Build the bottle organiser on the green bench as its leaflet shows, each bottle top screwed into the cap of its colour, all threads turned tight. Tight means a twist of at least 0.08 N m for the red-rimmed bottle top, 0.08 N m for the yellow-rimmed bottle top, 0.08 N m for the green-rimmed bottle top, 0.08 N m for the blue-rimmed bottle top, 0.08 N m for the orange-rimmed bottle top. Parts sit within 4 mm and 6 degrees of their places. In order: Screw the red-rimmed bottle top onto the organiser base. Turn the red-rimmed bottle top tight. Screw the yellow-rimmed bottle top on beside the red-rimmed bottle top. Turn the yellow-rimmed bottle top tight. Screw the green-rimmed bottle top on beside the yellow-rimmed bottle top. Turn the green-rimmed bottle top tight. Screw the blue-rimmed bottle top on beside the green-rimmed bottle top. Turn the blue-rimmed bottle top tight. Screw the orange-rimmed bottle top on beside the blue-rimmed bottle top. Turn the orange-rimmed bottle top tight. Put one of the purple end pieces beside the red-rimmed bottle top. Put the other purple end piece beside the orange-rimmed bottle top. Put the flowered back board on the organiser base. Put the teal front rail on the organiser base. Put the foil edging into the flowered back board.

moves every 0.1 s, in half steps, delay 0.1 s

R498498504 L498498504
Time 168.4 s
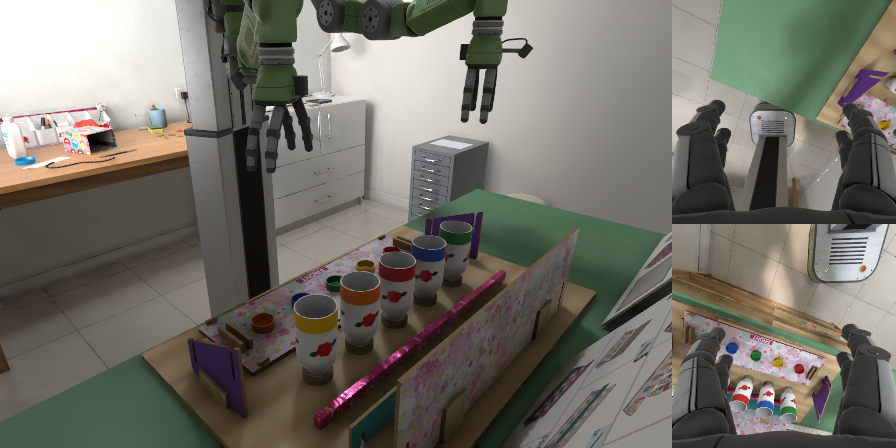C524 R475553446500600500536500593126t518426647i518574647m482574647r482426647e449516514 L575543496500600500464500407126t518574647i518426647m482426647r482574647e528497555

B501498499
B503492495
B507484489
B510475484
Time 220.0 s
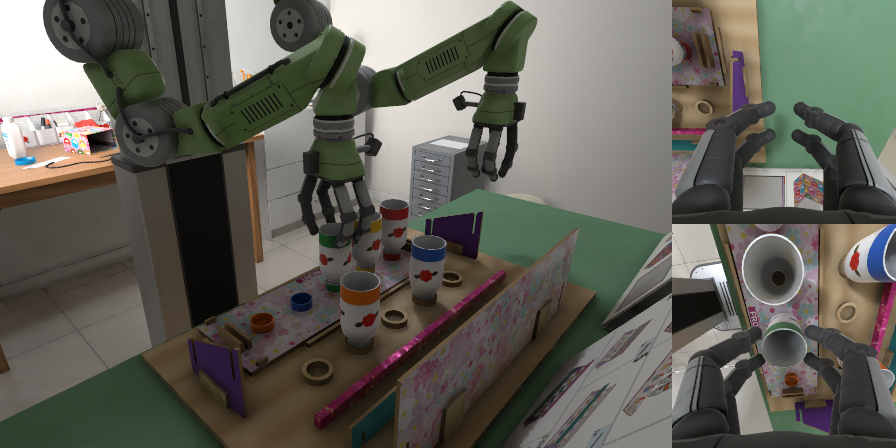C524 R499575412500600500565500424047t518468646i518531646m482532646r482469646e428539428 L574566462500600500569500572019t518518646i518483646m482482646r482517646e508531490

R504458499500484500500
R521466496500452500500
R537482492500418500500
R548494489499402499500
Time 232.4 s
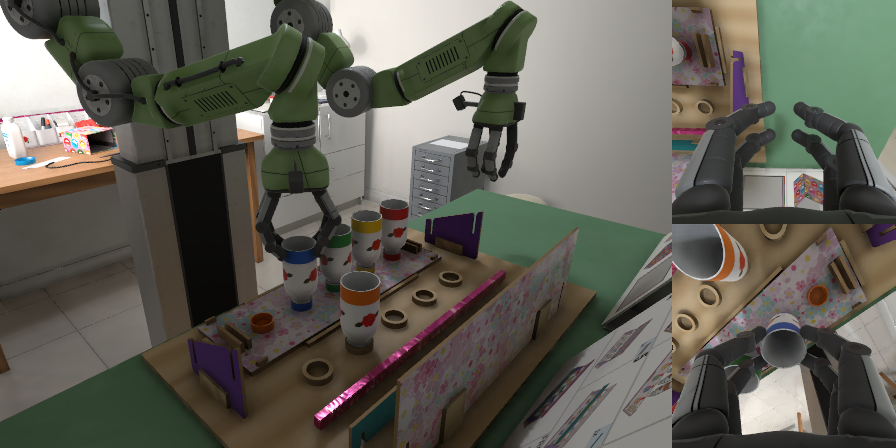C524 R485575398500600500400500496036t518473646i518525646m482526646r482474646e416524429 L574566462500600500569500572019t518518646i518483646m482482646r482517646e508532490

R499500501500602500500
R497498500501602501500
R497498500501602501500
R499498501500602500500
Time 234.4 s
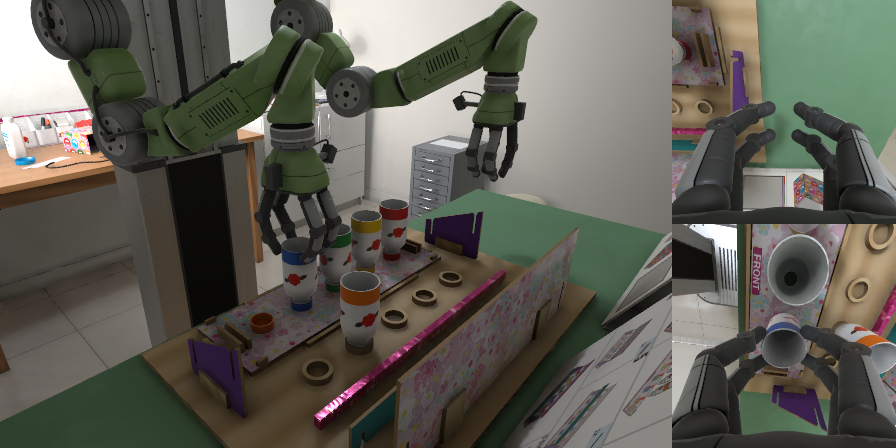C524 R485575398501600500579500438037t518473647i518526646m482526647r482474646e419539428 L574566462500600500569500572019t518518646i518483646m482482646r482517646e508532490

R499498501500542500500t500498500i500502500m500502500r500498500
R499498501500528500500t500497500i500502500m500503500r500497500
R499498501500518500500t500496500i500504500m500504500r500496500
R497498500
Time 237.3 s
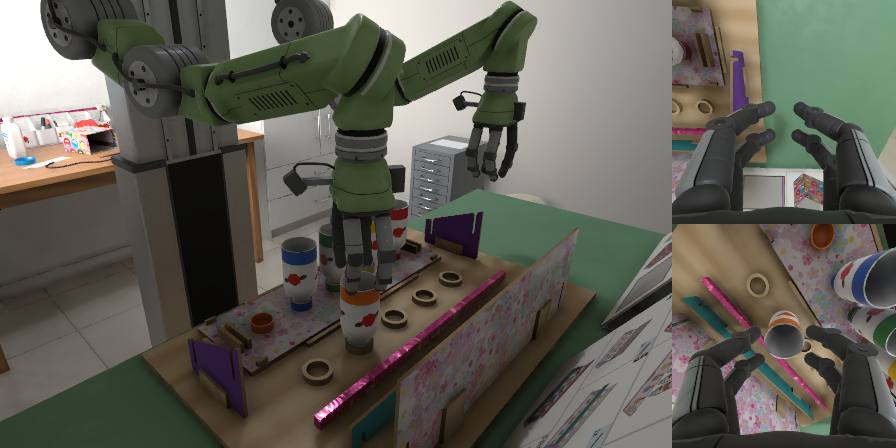C524 R507573376500600500481500598049t518467647i518533646m482533646r482467647e440518415 L574566462500600500569500572019t518518646i518483646m482482646r482517646e508531491

R499508501
R499516501t500502500i500498500m500498500r500503500
R499520501t500503499i500496499m500496499r500504499
R497520503t500507499i500491499m500491499r500509498
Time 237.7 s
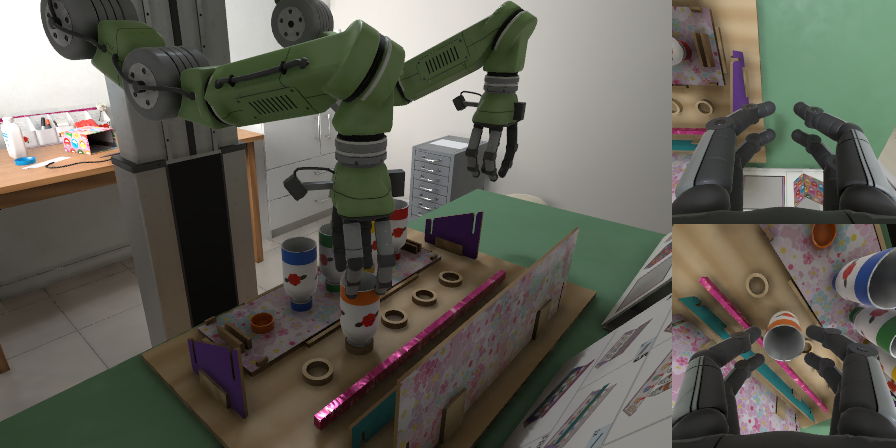C524 R507575376500600500481500598049t518468647i518532646m482533646r482468647e440519415 L574566462500600500569500572019t518518646i518483646m482482646r482517646e508531490

R496512501t500504500i500497500m500497500r500504500
R497504500t500504501i500496501m500496501r500504501
Rt500499501i500500501m500500501r500499501
Rt500503499i500495499m500495499r500505499
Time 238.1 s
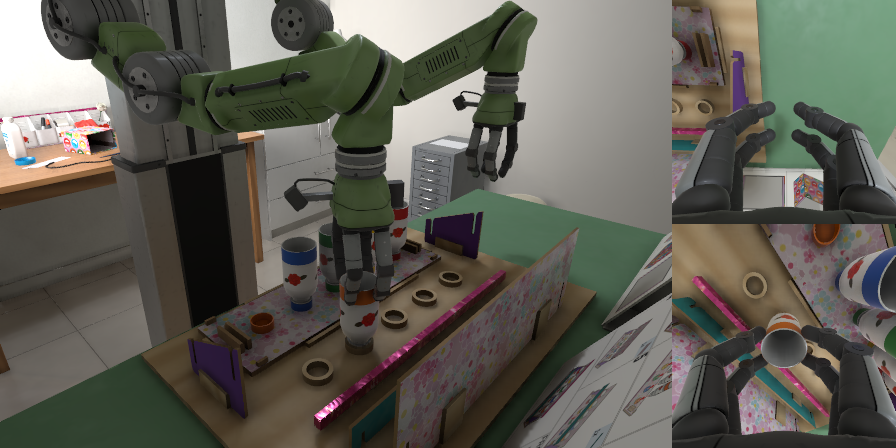C524 R507578376500600500481500598038t518473646i518527646m482527646r482473646e440520415 L574566462500600500569500572019t518518646i518483646m482482646r482517646e508531490

Rt500506498i500490497m500490497r500510497
R497496500500496500500t500509497i500487496m500487496r500513496
R497478500500470500500
R497458500500438500500t500507498i500489497m500489497
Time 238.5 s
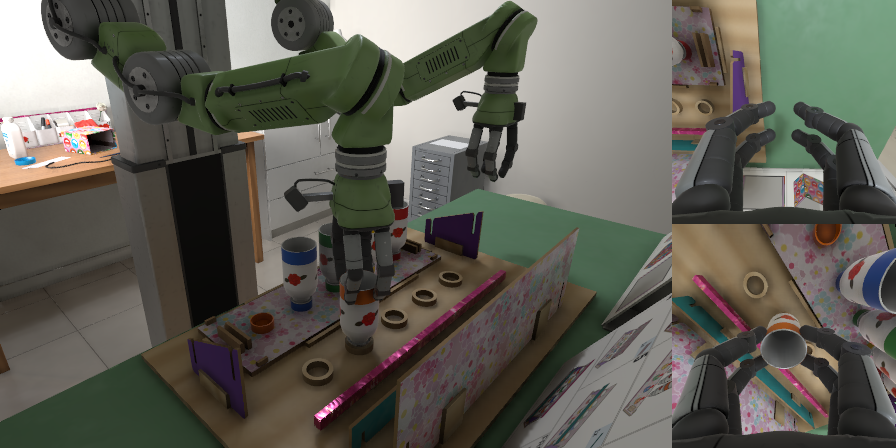C524 R507577376500600500477500597034t519475646i518525646m482525646r482475646e440520415 L574566462500600500569500572019t518518646i518483646m482482646r482517646e508531490

R493450504500416500500
R484450507500406500500
R470466512500402500500
R457482516500402500500e464478518
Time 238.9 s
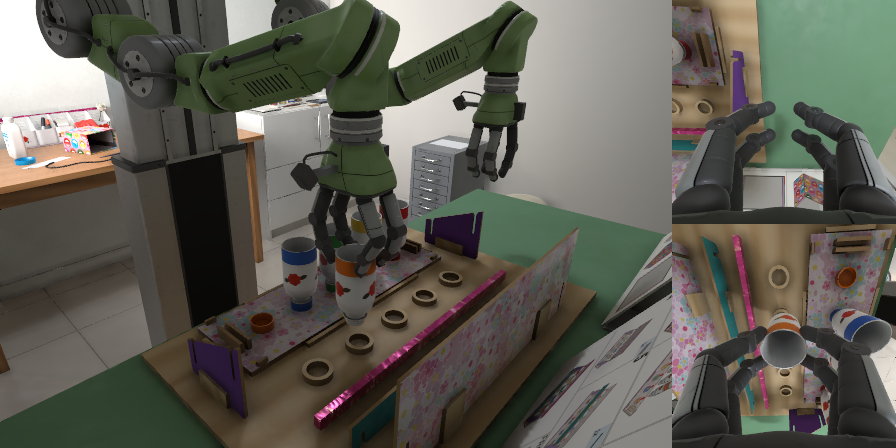C524 R505567377501600500423501564034t519475646i518525646m482525646r482475646e439515415 L574566462500600500569500572019t518518646i518483646m482482646r482517646e508531490

R446494516499402501500
R440498513499402501500
R438502508500402500500e454504522
R438504502500402500500e456514521
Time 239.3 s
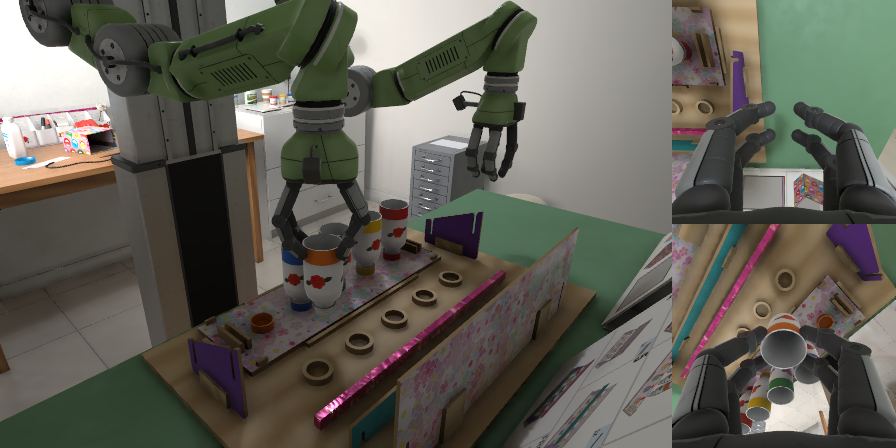C524 R493566380501600500400501495034t519475646i518525646m482525646r482475646e429511420 L574566462500600500569500572019t518518646i518483646m482482646r482517646e508531490

R436502504499402501500e457516522
R439502509499402501500e459512524
R442504515500402503500e459506526
R445508518500402503500e460504528
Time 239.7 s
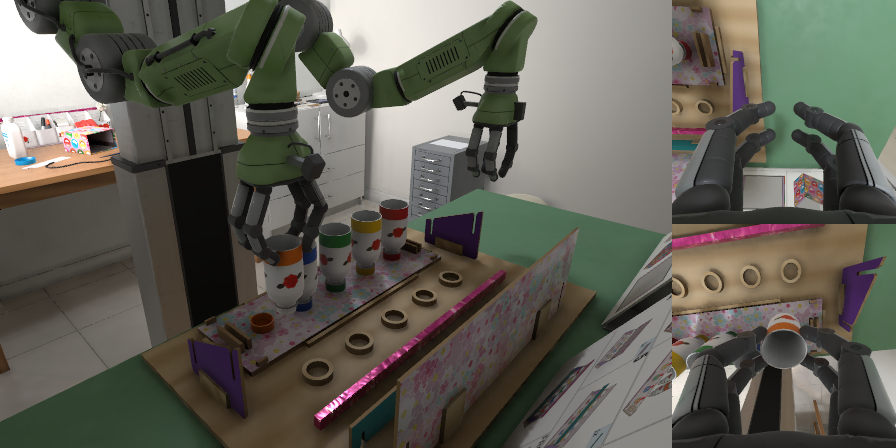C524 R480567381501600499430500428034t519475646i518525646m482525646r482475646e419515426 L574566462500600500569500572019t518518646i518483646m482482646r482517646e508531490

R457518516500408500500e469504522
R473526512500418500500
R486518505501448501500
hold
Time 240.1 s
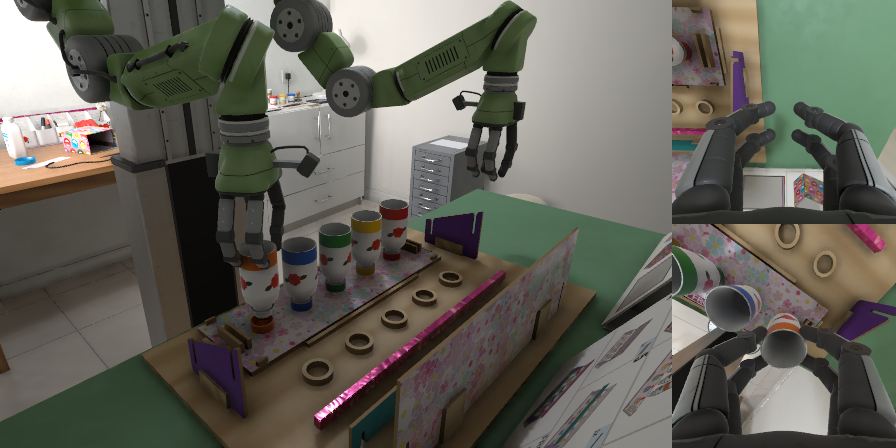C524 R472571384501600500488500401034t519475646i518525646m482525646r482475646e411515431 L574566462500600500569500572019t518518646i518483646m482482646r482517646e508532490

R500500500500498500500
R499500501
hold
hold
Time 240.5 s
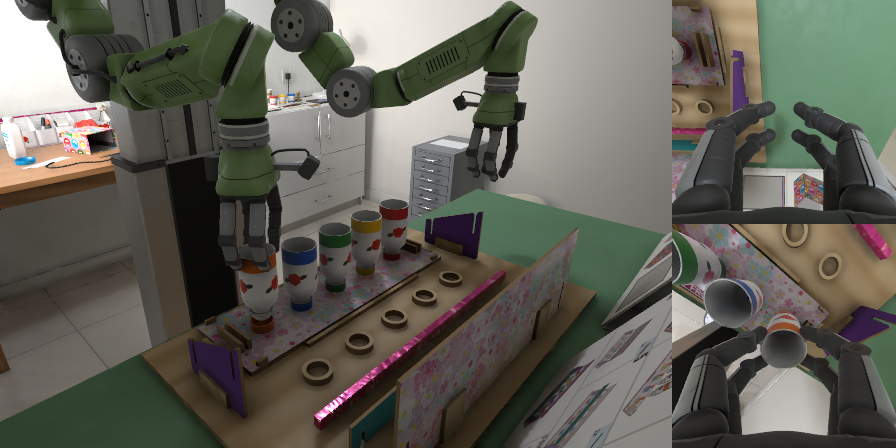C524 R472571384500600500491500400034t519475646i518525646m482525646r482475646e411515432 L574566461500600500569500572019t518518646i518483646m482482646r482517646e508532490

hold
R497508500t500506499i500490498m500491498r500510498
R499516499t500504499i500493498m500493498r500508498
R500516500t500503500i500494499m500494499r500507499
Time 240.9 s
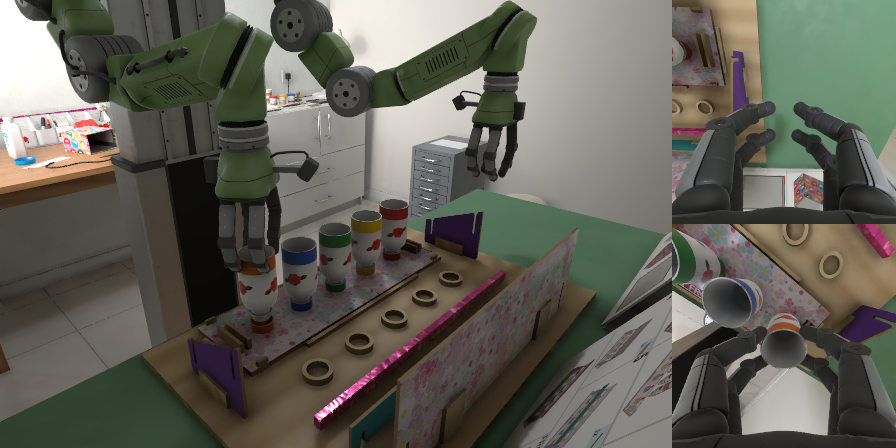C524 R472573384500600500491500400034t519475646i518525646m482525646r482475646e411515432 L574566462500600500569500572019t518518646i518483646m482482646r482517646e508532490

R499512501500506500500i500495499m500495499r500506499
R497506500499544499500t500502499i500496499m500496499r500505498
R496502501500588500500m500496499r500504499
R496502501500608500500i500497499m500497499
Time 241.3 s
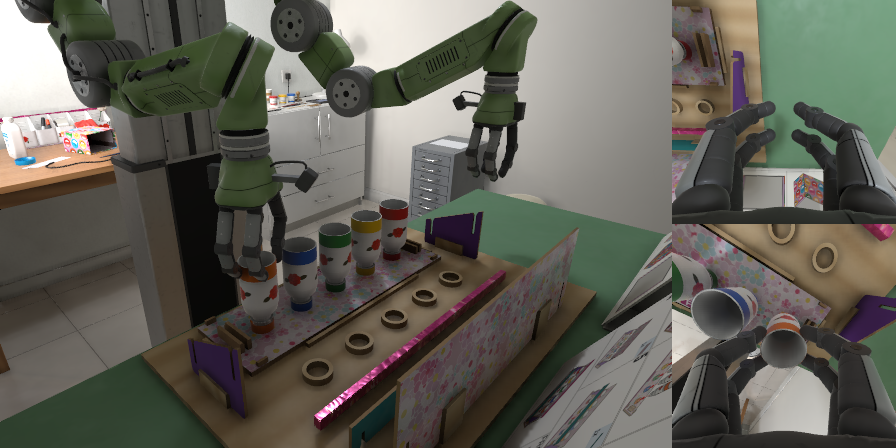C524 R472575384501600500468500405035t519474646i518525646m482525646r482474646e411517432 L574566462500600500569500572019t518518646i518483646m482482646r482517646e508531490

R497502500500610500500
R499502501500610500500m500498500
R497502500500610500500t500502500r500504499
R497502500501608499500i500497500
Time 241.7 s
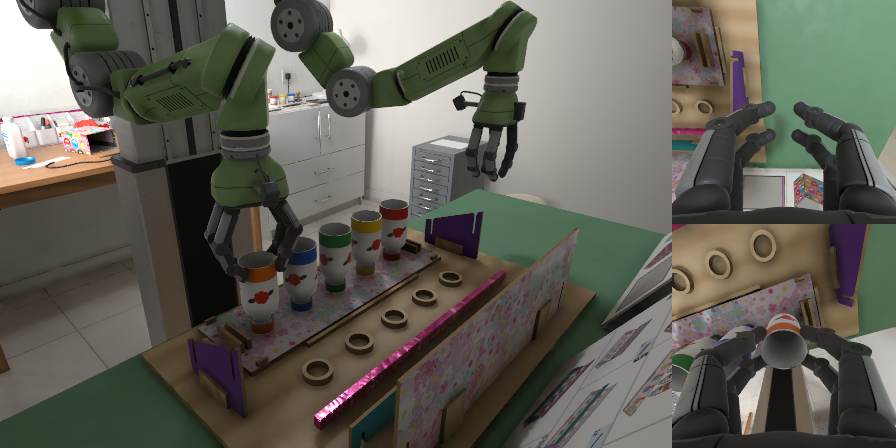C524 R472575384500600499408500460036t519474646i518525646m482526646r482474646e411521432 L574566462500600500569500572019t518518646i518483646m482482646r482517646e508532490

R497502500501610499500
R497502500500610500500
R497502500500608500500
R497502500500608500500
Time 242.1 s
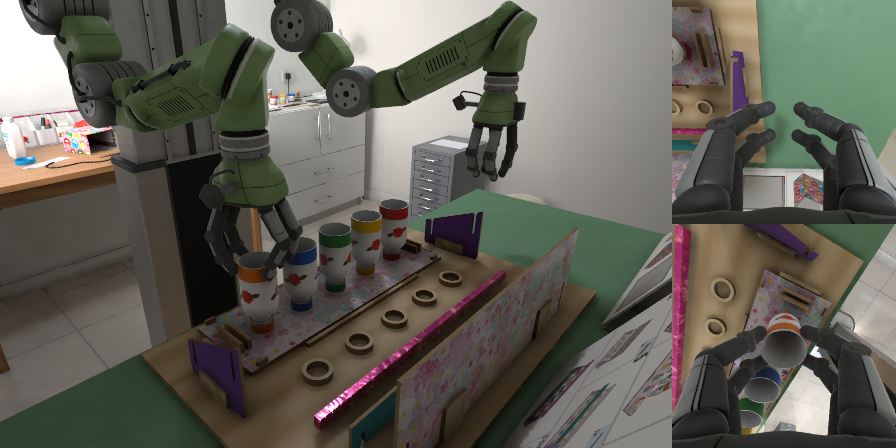C524 R472575384501600499409501541036t519474646i518526646m482526646r482474646e411525431 L574566462500600500569500572019t518518646i518483646m482482646r482517646e508532490

R497502500503610500500
R497502500503610500500
R497502500500610500500
R497502500500610500500
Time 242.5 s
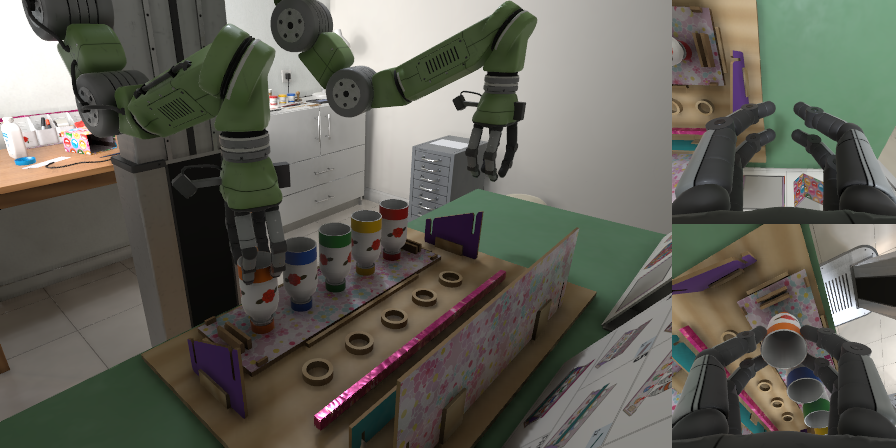C524 R472575384500600500469500595036t519474646i518526646m482526646r482474646e412528431 L574566462500600500569500572019t518518646i518483646m482482646r482517646e508532490

R497502500500610500500t499501500r501503500
R497502500500608500500
R497502500501608499500i501497499r501503500
R497502500501610499500i501497499
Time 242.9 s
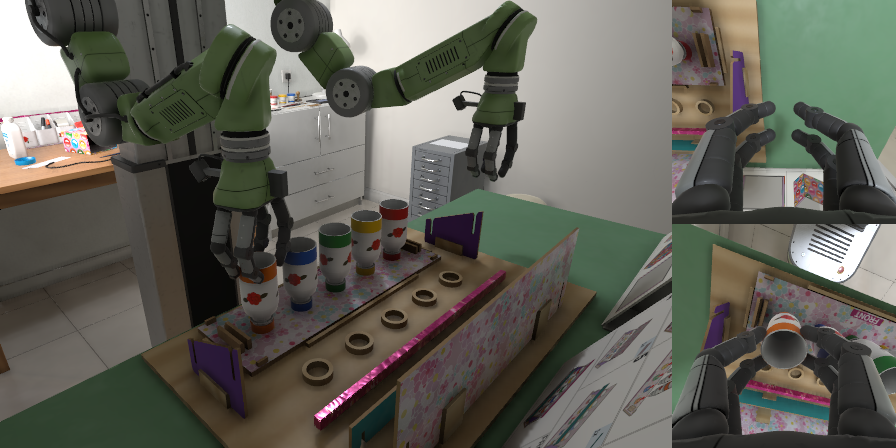C524 R472575384500600499549500587036t518474646i518526646m482526646r482474646e413532430 L574566462500600500569500572019t518518646i518483646m482482646r482517646e508532490

R497502500503610500500
R497502500501608501500
R497500500500610500500
R497500500501610499500
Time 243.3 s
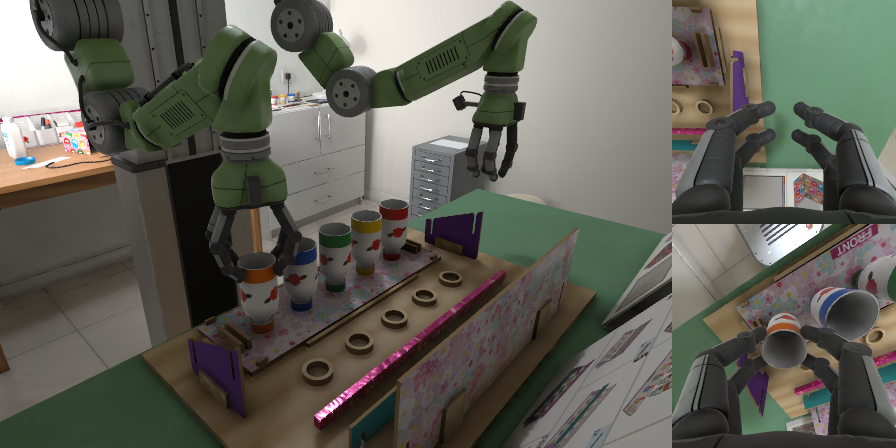C524 R472575384500600500598500522036t518474646i518526646m482526646r482474646e414535430 L574566462500600500569500572019t518518646i518483646m482482646r482517646e508532490

R497502500501610499500
R497502500500610500500
R497500500500608500500i500498500r500502500
R497500500501596499500t500501500i500499500m500499500r500501500e501502499
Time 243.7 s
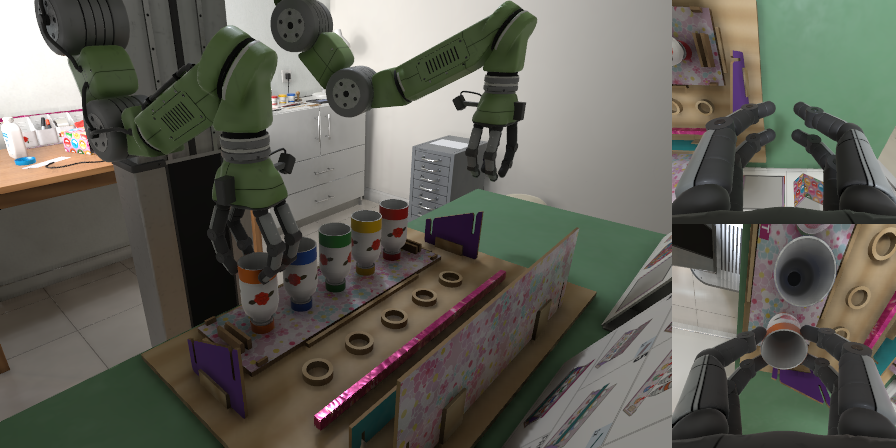C524 R472575384500600499582499442036t518474646i518526646m482526646r482474646e414538429 L574566462500600500569500572019t518518646i518483646m482482646r482517646e508532490

R497500500501580499500t500499500i500501500m500501500r500499500
R497500500500562500500t500498500m500502500r500499500
R497500500500544500500t500498500i500502500m500502500r500498500
R497498500500528500500t500498500i500503500m500503500r500497500
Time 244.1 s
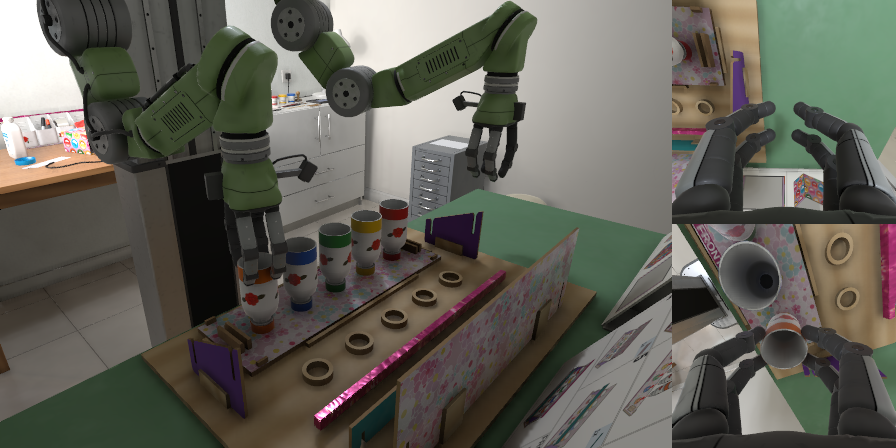C524 R472576384500600500539500408039t518472647i518527646m482528646r482473647e414538429 L574566462500600500569500572019t518518646i518483646m482482646r482517646e508531490

R499498501500508500500t500496500i500505500m500504500r500496500
R499498501500464500500i500504500
R499496501500420500500i500502500r500497500
R499496501500398500500i500501500
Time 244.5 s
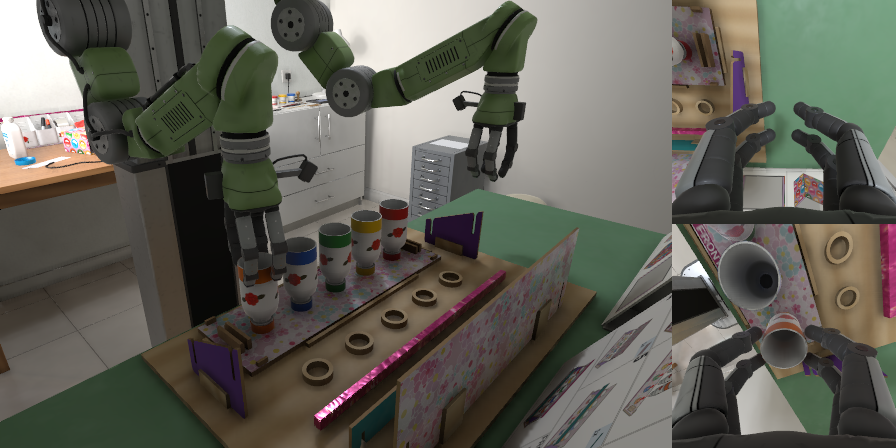C524 R472575384500600500549500413047t518468647i518531646m482531646r482470647e414538429 L574566462500600500569500572019t518518646i518483646m482482646r482517646e508531490

R497498500500396500500m500501500
R497500500500396500500e496482504
R499500501499396499500
R499498501499396499500
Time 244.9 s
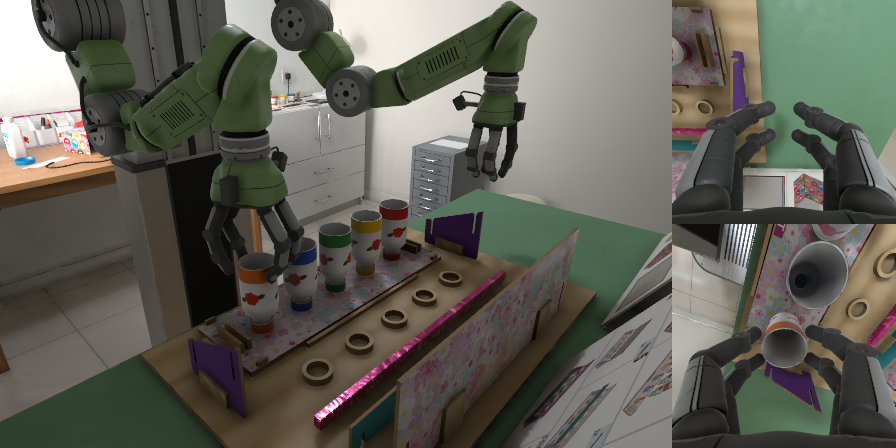C524 R472575384500600500597500474048t518468647i518532646m482532646r482468647e414535429 L574566462500600500569500572019t518518646i518483646m482482646r482517646e508531490

R497498500500396500500
R497500500499398501500
R499500501499398499500
R499498501500396500500
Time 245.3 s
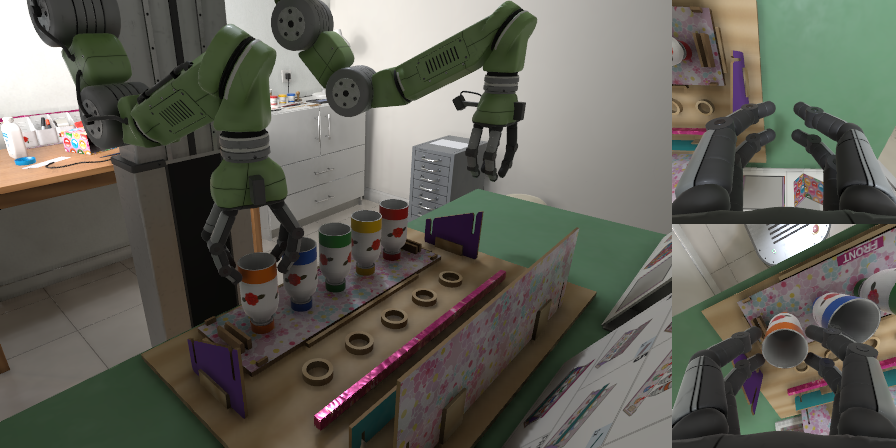C524 R472575384500600500586500550048t518468647i518532646m482532646r482468647e413533430 L574566462500600500569500572019t518518646i518483646m482482646r482517646e508531490

R497500503499396501500
R499500501499396499500
R497498500500396500500
R496500501499396501500
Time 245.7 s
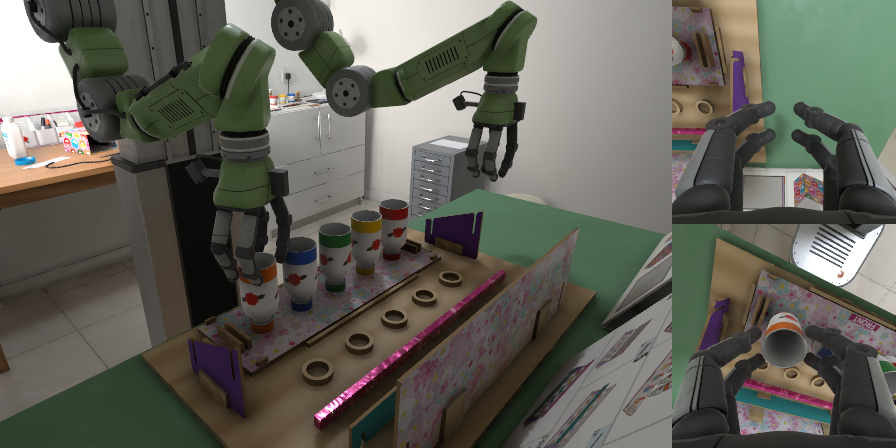C524 R472575384501600500524500597048t518468647i518532646m482532646r482468647e412530431 L574566462500600500569500572019t518518646i518483646m482482646r482517646e508531490

R499498501499396499500
R499498501500396500500
R497500500500398500500e499478501
R499500501499398499500
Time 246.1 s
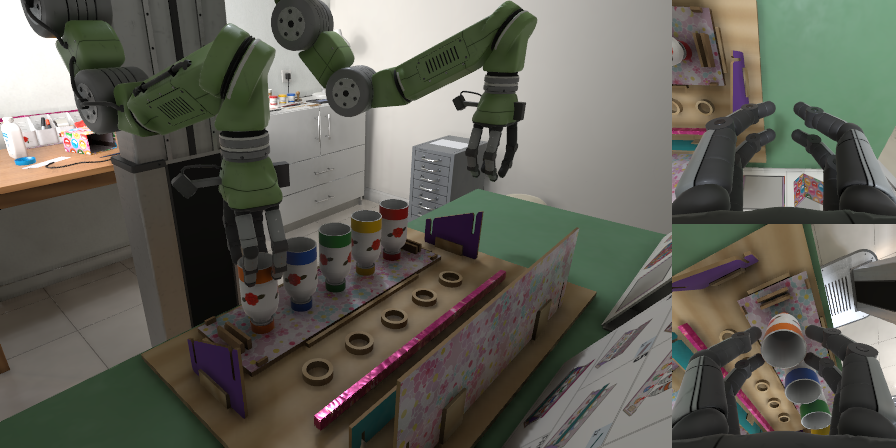C524 R472575384500600500448500585048t518468647i518532646m482532646r482468647e412527431 L574566462500600500569500572019t518518646i518483646m482482646r482517646e508531490

R499498501499396499500
R497498500497396500500
R497500500500396500500t500503500i500498500m500497500r500503500
R499500501500398500500t500505500i500496500m500495500r500505500
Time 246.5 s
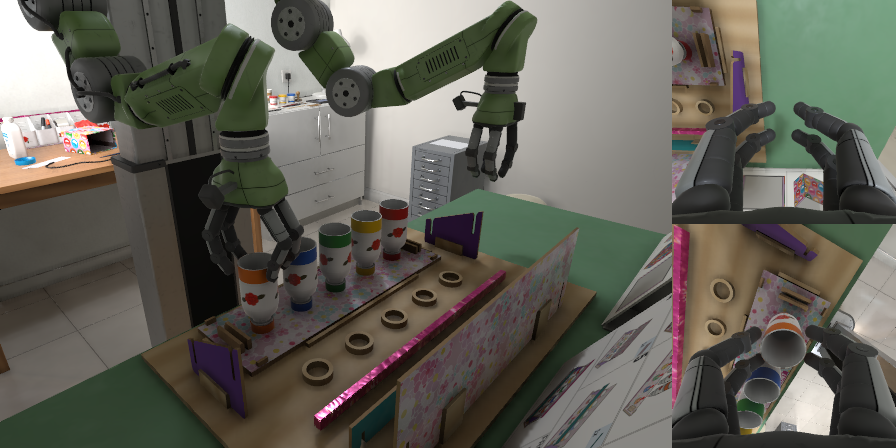C524 R472575384500600500403500523048t518468647i518532646m482532646r482468647e411523431 L574566462500600500569500572019t518518646i518483646m482482646r482517646e508531490

R499498501500404500500i500496500
R499498501499440499500t500505500i500496500m500495500r500505500
Rt500504500i500496500m500496500r500504500
R497500500500498500500t500501500i500499500m500499500r500501500
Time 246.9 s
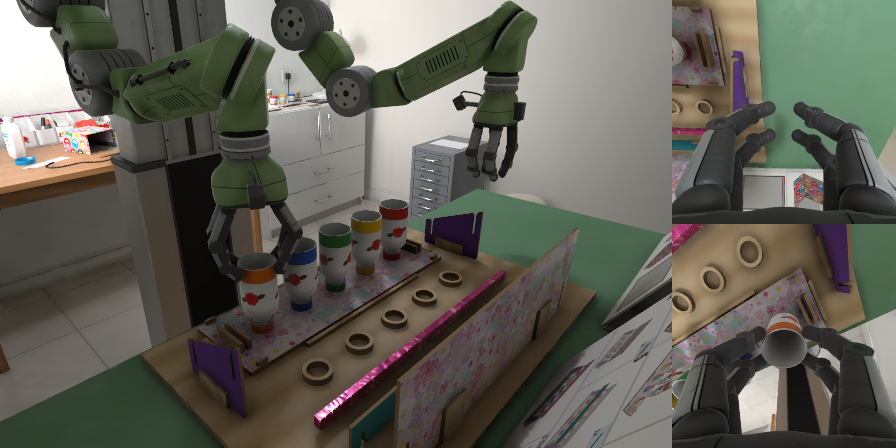C524 R472575384501600500405500468039t518473647i518528646m482527647r482473647e411520432 L574566462500600500569500572019t518518646i518483646m482482646r482517646e508531490

Rt500503499i500496499m500495499r500504499
R497500500500500500500
R497500500500506500500
R497500500500544500500r500504499
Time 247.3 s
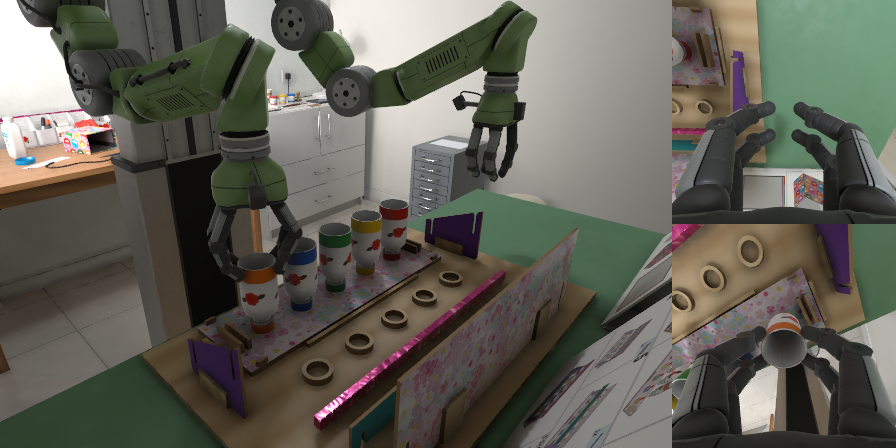C524 R472575384500600500405500468037t518473647i518526646m482526646r482474646e411520431 L574566462500600500569500572019t518518646i518483646m482482646r482517646e508531490

R497500500500582500500
R497500500500598500500
R497500500500602500500
R497500500500602500500
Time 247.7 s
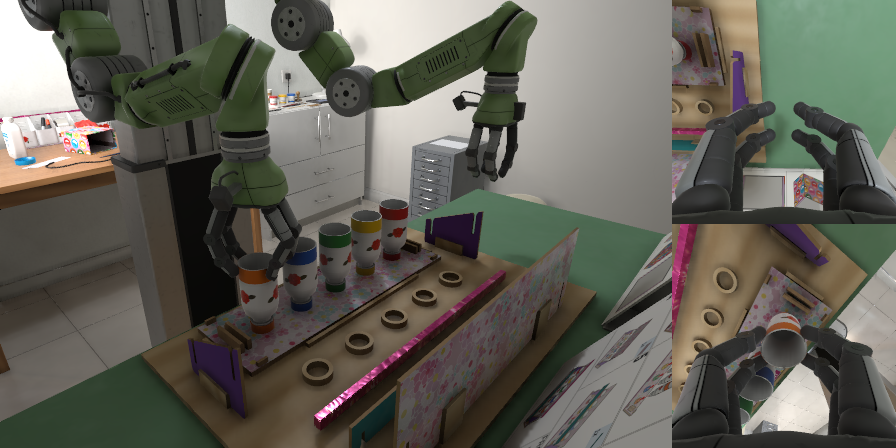C524 R472575384500600500404500527037t518473647i518526646m482526646r482474646e411523431 L574566462500600500569500572019t518518646i518483646m482482646r482517646e508531490

R497500500500602500500
R497500500500602500500
R497500500501602499500
R497500500501600499500
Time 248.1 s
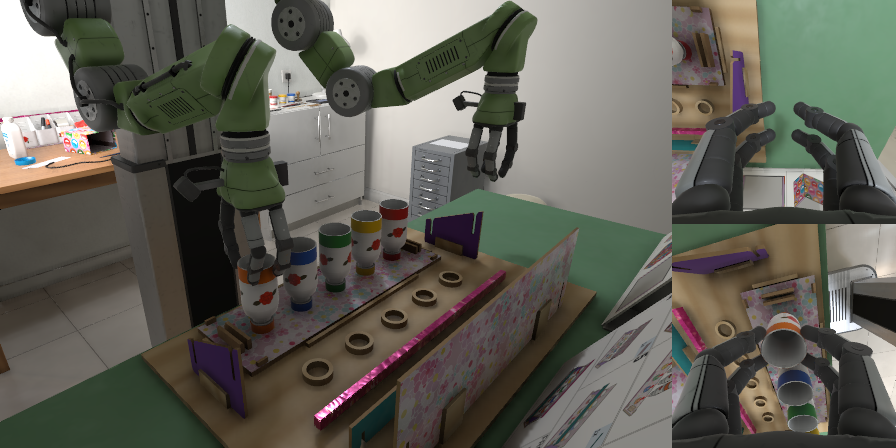C524 R472575384500600499451501587037t518473647i518526646m482526646r482474646e412526431 L574566462500600500569500572019t518518646i518483646m482482646r482517646e508531490

R497500500500600500500
R497500500500602500500
R497500500501602499500
R497500500503602500500
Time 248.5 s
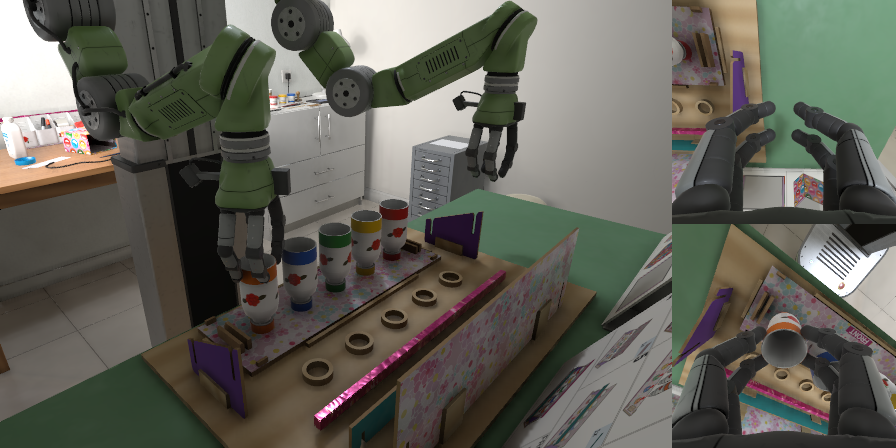C524 R472575384501600499526501597037t518473646i518526646m482527646r482474646e412529431 L574566462500600500569500572019t518518646i518483646m482482646r482517646e508531490

R497500500501602501500
R499500501500602500500
R496500501500602500500
R496500501501600499500
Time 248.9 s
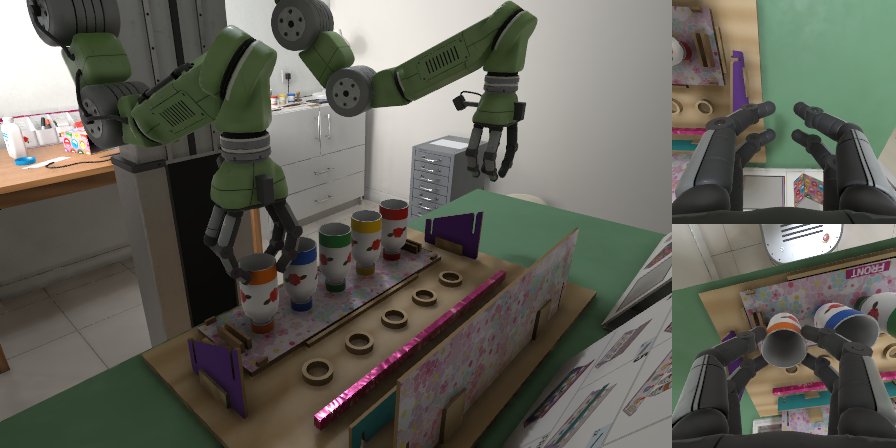C524 R472575384500600499586500551037t518474646i518526646m482527647r482474646e413532430 L574566462500600500569500572019t518518646i518483646m482482646r482517646e508531490

R497500500501600499500
R499500501500602500500
R499500501500602500500
R497500500501602499500
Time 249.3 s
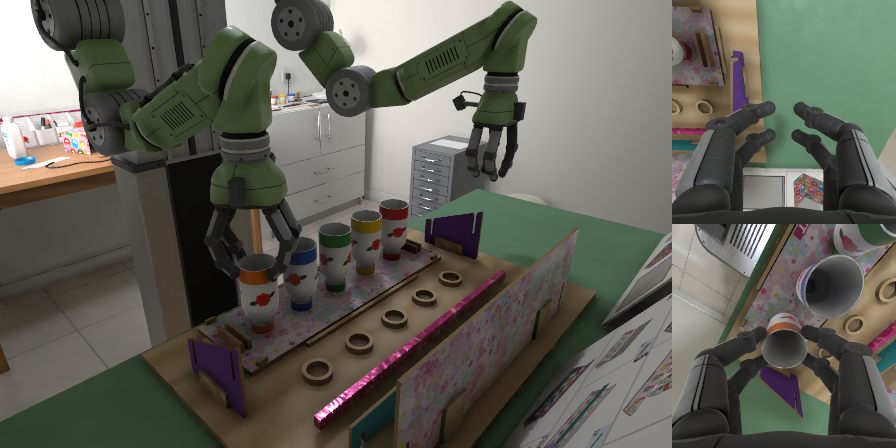C524 R472576384500600499597500477036t518474646i518526646m482527647r482475646e413535430 L574566462500600500569500572019t518518646i518483646m482482646r482517646e508531490

R497500500501602499500i500498500m500496499r500502500
R497498500500592500500t500501500i500499500m500499500r500501500
R499498501500580500500t500499500i500501500m500501500r500499500
R499498501500562500500t500499500m500502500r500498500
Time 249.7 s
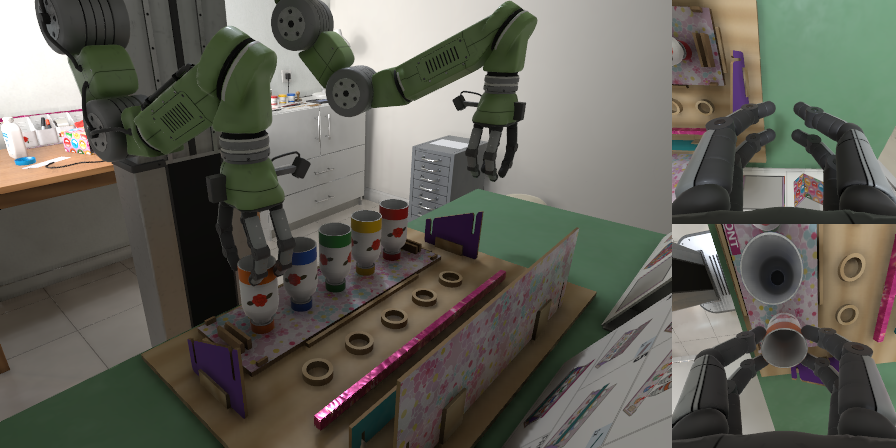C524 R472575384500600499557499418038t518473647i518527646m482526646r482475646e414538429 L574566462500600500569500572019t518518646i518483646m482482646r482517646e508531490

R499498501500542500500t500498500i500501500m500503500r500498500
R497498500500528500500t500497500i500502500m500503500r500497500
R497498500501518499500t500496500i500504500m500504500r500496500
Rr500496500
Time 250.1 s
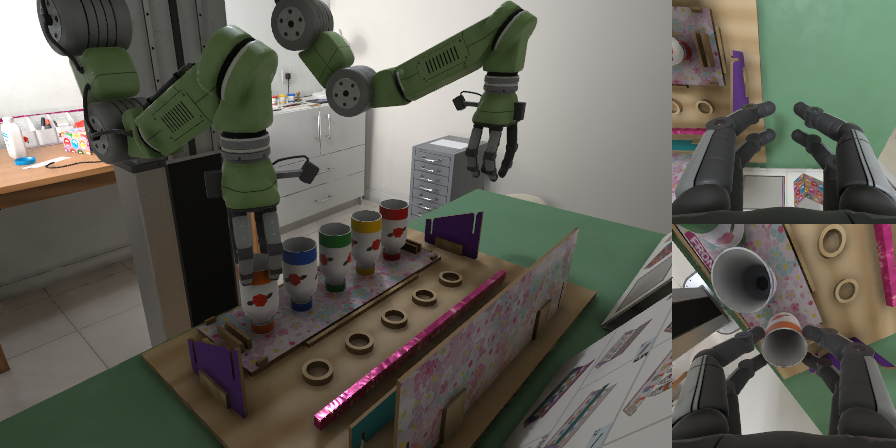C524 R472575384500600500530500405042t518471647i518529646m482530647r482472646e414538429 L574566462500600500569500572019t518518646i518483646m482482646r482517646e508531490

Rt500498500r500497500
Rr500498500
hold
R499496501t500499500i500501500m500501500r500498500 L497498500501500501500
R499478501r500499500 L497500494504500504500
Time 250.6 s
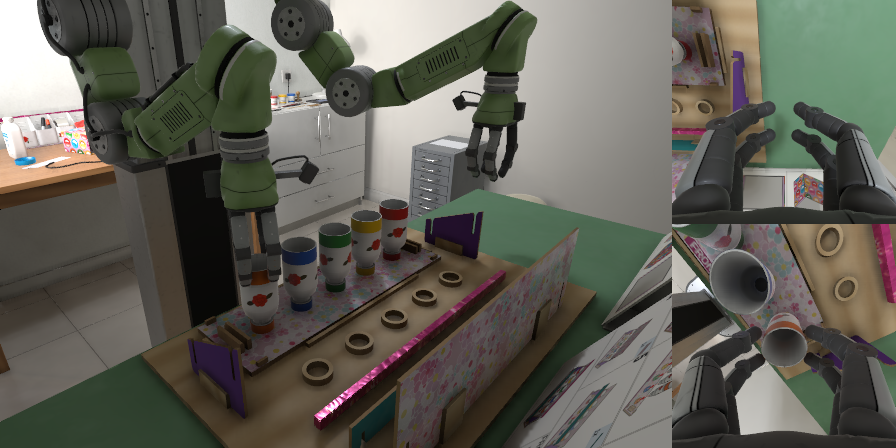C524 R472575384501600500529500404048t518468647i518532646m482532647r482468646e414539429 L574566462500600500569500572019t518518646i518483646m482482646r482517646e508531490

R499460496501492501500t500503500i500498500m500497500r500503500 L494500489508500509500
R500462477507460507500t500509500i500492500m500491500r500509500 L490502484511500511500
R503476460514428511500t500512500i500489500m500488500r500512500e539424465 L489502483514500514500
R506488452518414510500t500511500i500489500m500489500r500511500e544416457 L490502479515500516500
